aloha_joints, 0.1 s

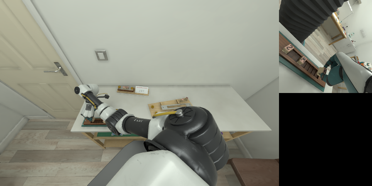R joints 43 -10 57 32 -110 -124, 520 -42 81, 18 19 -97, -71 71 0, 7, tips 15 32 124, 15 64 125, 7 45 63, -10 42 56, -22 41 51. Torso joints 420. Base. Head -46 48. Camera 50 -58 720, 46 -47 -75, -72 -70 0
[0.746, -0.168, 0.993, 0.564, -1.927, -2.165, 0.08, 0.015, 0.032, 0.124, 0.015, 0.064, 0.125, 0.007, 0.045, 0.063, -0.010, 0.042, 0.056, -0.022, 0.041, 0.051, 0.420, 0.000, 0.000, 0.000, -0.799, 0.844]

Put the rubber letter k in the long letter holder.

[0.758, -0.156, 0.926, 0.573, -1.888, -2.196, 0.00, 0.016, 0.042, 0.121, 0.017, 0.054, 0.122, 0.007, 0.045, 0.063, -0.010, 0.042, 0.057, -0.021, 0.041, 0.052, 0.420, 0.000, 0.000, 0.000, -0.797, 0.844]
